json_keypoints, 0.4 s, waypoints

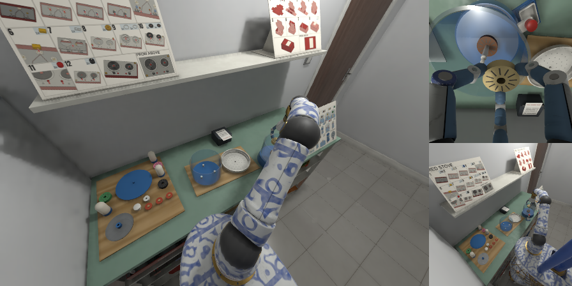R 359 -513 1060, 13 -1 -99, 49 87 6, 48, tips 0 -31 146, 28 16 146, -29 16 147. Base. Camera 11 110 1623, 63 -36 -69, -50 -87 0
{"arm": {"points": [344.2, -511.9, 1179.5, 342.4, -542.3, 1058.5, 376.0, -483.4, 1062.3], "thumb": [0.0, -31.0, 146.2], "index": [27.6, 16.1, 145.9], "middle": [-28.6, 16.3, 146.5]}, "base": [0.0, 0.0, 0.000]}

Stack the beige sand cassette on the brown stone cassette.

{"arm": {"points": [344.1, -512.3, 1179.4, 346.0, -536.3, 1058.8, 372.4, -490.0, 1061.8], "thumb": [0.0, -21.4, 143.2], "index": [16.0, 10.6, 142.4], "middle": [-15.0, 8.5, 142.3]}, "base": [0.0, -30.7, 0.000]}
